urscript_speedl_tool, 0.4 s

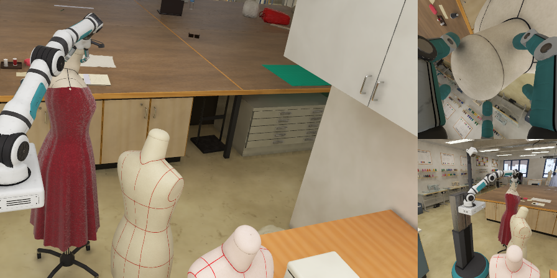R -557 683 2049, -48 71 52, -67 8 -74, 114, tips 0 -68 146, 62 -21 147, 39 54 147, -35 48 147, -66 -22 147. Camera 2149, 7 46 89, 99 -15 0

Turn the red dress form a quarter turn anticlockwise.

speedl(in_tool([-0.031, 0.035, -0.192, 0.16, 0.03, -0.06]), a=5)
rq_move(12)
set_thumb([0.000, -0.033, 0.000])
set_index([0.031, -0.009, -0.002])
set_middle([0.021, 0.028, -0.002])
set_ring([-0.025, 0.035, -0.001])
set_little([-0.035, -0.010, -0.002])
